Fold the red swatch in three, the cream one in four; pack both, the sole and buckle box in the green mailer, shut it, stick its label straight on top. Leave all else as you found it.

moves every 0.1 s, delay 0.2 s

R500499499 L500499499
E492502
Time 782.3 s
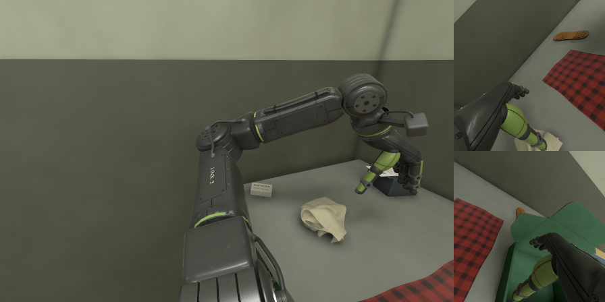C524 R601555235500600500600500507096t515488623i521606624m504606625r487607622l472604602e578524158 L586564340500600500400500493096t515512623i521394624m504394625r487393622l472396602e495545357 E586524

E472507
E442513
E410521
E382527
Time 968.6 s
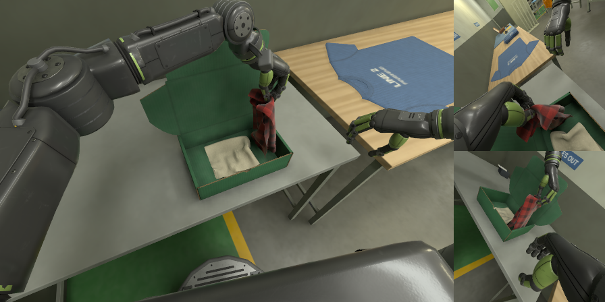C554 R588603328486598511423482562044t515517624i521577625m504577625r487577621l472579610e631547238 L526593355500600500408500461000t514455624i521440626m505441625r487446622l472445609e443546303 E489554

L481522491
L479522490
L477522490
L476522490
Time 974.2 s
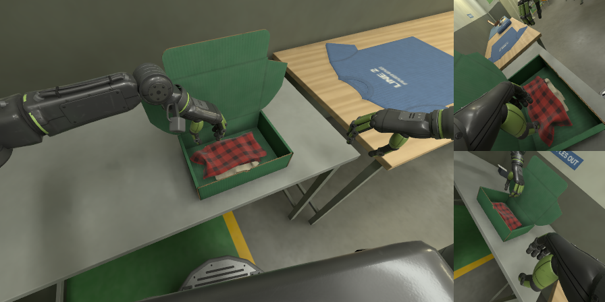C554 R588603328486598511423482562044t515517624i521577625m504577625r487577621l472579610e631547238 L487612338496600498408496461039t515480625i521426625m504426625r487425622l473423610e402557290 E489554

E577492
E608489
E631487
E641485
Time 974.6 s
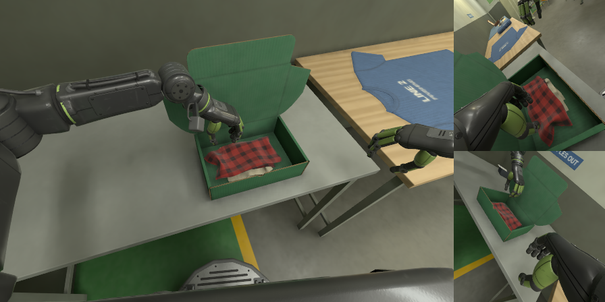C553 R612604299490598514443482580044t515517624i521577625m504577625r487577621l472579610e629548201 L517613337496600499401496488039t515480625i521426625m504426625r487425622l473423610e423557314 E505553

L499499499500500499500 E639485
Le500498500 E624487
E599490
E563494
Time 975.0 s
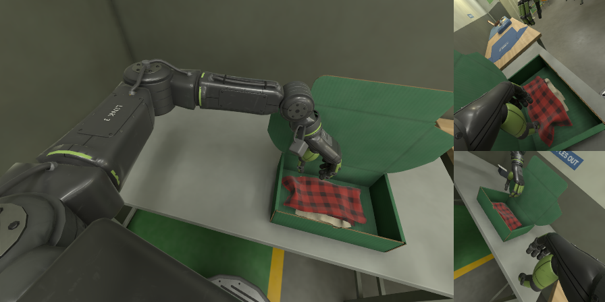C549 R632605223500598518499482598044t515517624i521577625m504577625r487577621l472579610e590549132 L575614308497600501411497546039t515480625i521426625m504426625r487425622l473423610e484559343 E540549

hold
hold
hold
hold
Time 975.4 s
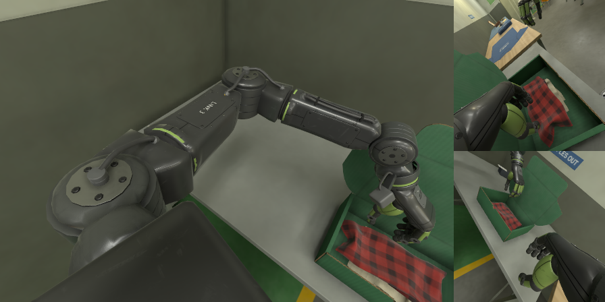C548 R628606195503598517520482596044t515517624i521577625m504577625r487577621l472579610e568549115 L590615290497600502423497564039t515480625i521426625m504426625r487425622l473423610e509559343 E552548

hold
hold
L489498508500496500500t500502500i500498500m500498500r500498500l500498500
L477497517500490500500t500514500i500486500m500486500r500486500l500487499
L461496528501483499500t500520500i500480500m500480500r501482500l500484498
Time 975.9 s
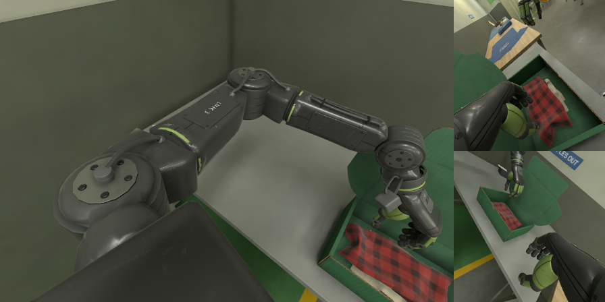C548 R627606194504598517520482596044t515517624i521577625m504577625r487577621l472579610e567549115 L589615291497600502422496563040t515481625i521425625m504426625r487425622l473423610e507559344 E552548

L449496537501477499500i500484500r501484500e441489523
L443496542500475499500
L441498543500474500500l500497499
L441499542500473500500l500497499
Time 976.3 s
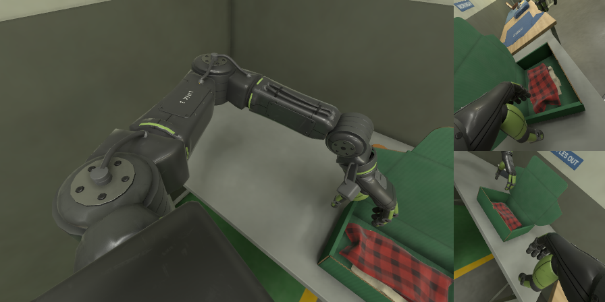C548 R627605194504598517520482596044t515517624i521577625m504577625r487577621l472579610e567549115 L566612308498600502405498530079t515500625i521406625m504406625r488406622l473407608e483554353 E552548

L442501542500474500500
L442502543500474500500
L441504543500474500500
L440505543501474500500
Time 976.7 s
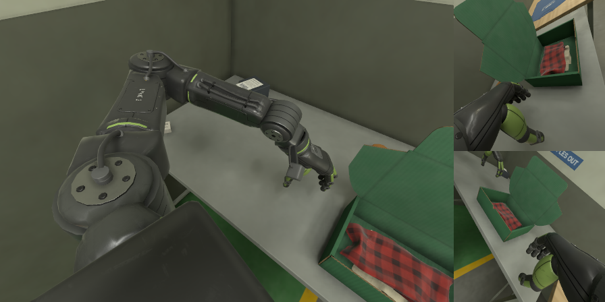C548 R628605194504598517520482596044t515517624i521577625m504577625r487577621l472579610e567549115 L541613326499600501400499490080t515501625i521406625m504406625r488406622l473404607e450555351 E552548

L441505543501474501500
L442505543500474501500
L442506543500474500500
L443506542501474500500
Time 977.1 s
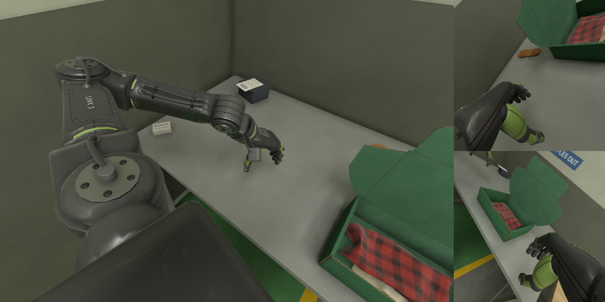C548 R628605194504598517520482596044t515517624i521577625m504577625r487577621l472579610e568549115 L515615345498600500412499452080t515501625i521406625m504406625r488406622l473404607e422553338 E552548

L442506543501474500500e465495464
L442507543500474500500e472499467
L444507542500474500500e480499473
L443508542500474500500e484498477
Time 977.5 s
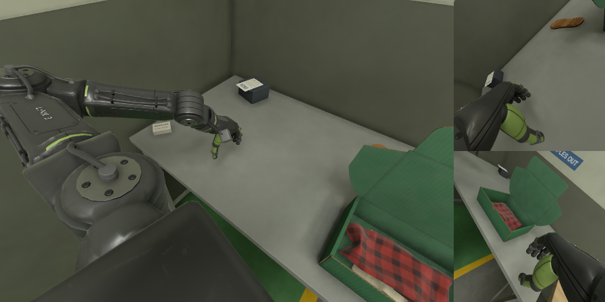C548 R628605194504598517520482596044t515517624i521577625m504577625r487577621l472579610e568550115 L490619363499600500438500422080t515501625i521406625m504406625r488406622l473404607e406551322 E552548

L443508542501474500500e490499483
L444506542501474500500e492500488
L443506542501474500500e496502493
L443506543501474500500e499503499
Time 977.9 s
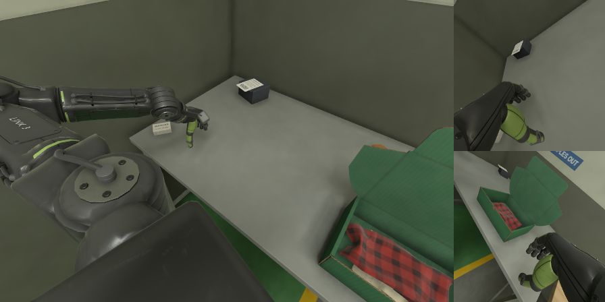C548 R628606194504598517520482596044t515517624i521577625m504577625r487577621l472579610e568549115 L468622380499600500469500405080t515501625i521406625m504406625r488406622l473404607e401550313 E552548

L444507542500474500500
L445505542500474500500
L448505539501476500500
L461503530501482500500e506505512
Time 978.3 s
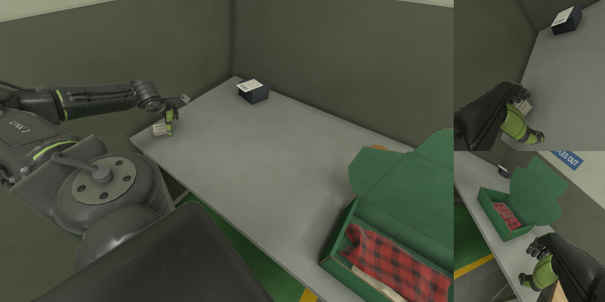C548 R628606194504598517520482596044t515517624i521577625m504577625r487577621l472579610e568549115 L442625398500600500509500400080t515501625i521406625m504406625r488406622l473404607e402552315 E552548

L474502521501487500500
L489500510
L498499503500498501500
L502499500
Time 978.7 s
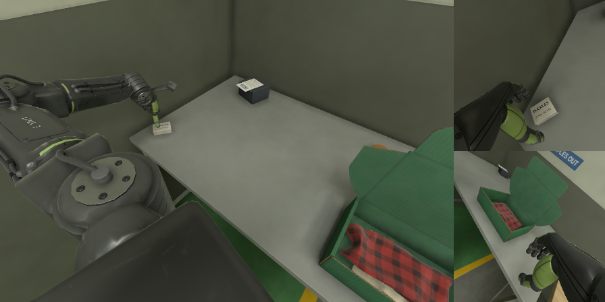C548 R628605194504598517520482596044t515517624i521577625m504577625r487577621l472579610e568549115 L429626408500600501528501404080t515501625i521406625m504406625r488406622l473404607e404552318 E552548

hold
hold
hold
L502499500
